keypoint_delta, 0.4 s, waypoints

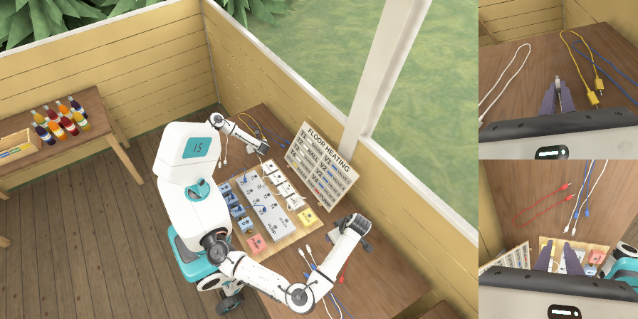R 290 1141 428, -12 97 22, -88 0 -47, 30. L -46 1366 1144, -30 64 71, 92 0 39, 12. Base. Camera 1383, -7 80 60, 100 8 0

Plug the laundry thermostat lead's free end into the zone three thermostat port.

R511548530512512412496498431 L496434491501508492524513499 B500500500
